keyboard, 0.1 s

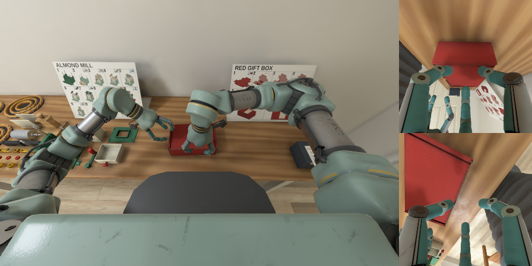R -3 477 263, -6 100 6, -8 5 -100, 56, tips 0 -35 147, 32 18 147, -32 18 147. L -148 503 360, 58 81 3, -45 29 84, 49, tips 0 36 146, 31 -18 147, -23 -13 145. Base. Head 0 55. Camera 616, 0 82 57, 100 0 0

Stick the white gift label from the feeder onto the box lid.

R> d29 r2 s5 k2 e6 j3 x21 thumb 0 3 0 index -3 -2 0 middle 4 -2 0 L> d2 r3 w4 j1 z7
